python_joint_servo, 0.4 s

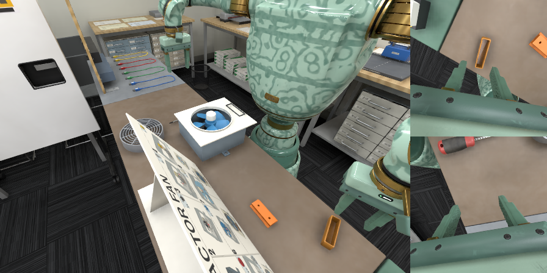R joints 107 90 -103 137 -126 106 -66, 313 -364 181, 0 1 -100, 98 -20 0, 72. L joints 109 71 -122 114 -119 82 28, 407 369 100, 0 0 -100, 16 -99 0, 44. Torso joints 325. Base. Camera 759 293 491, -50 -55 -67, -74 68 -1
right.servo_j([1.873, 1.579, -1.802, 2.387, -2.191, 1.847, -1.147])
right.gripper.move(0.072)
left.servo_j([1.898, 1.246, -2.128, 1.989, -2.076, 1.434, 0.494])
left.gripper.move(0.044)
torso.move(0.325)
base.move(0.000, 0.000, 0.000)

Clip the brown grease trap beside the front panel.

right.servo_j([1.873, 1.578, -1.802, 2.386, -2.192, 1.848, -1.146])
left.servo_j([1.880, 1.243, -2.129, 1.987, -2.085, 1.414, 0.509])
